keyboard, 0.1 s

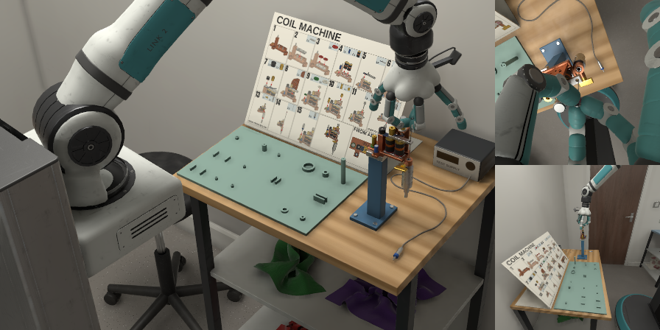R 267 892 1327, 7 99 9, -48 11 -87, 3, tips 0 -9 132, 90 -29 144, 6 8 133, -6 7 132, -91 -29 144. Base. Camera 1162, -4 59 81, 100 6 0

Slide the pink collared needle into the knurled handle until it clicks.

> f1 x3
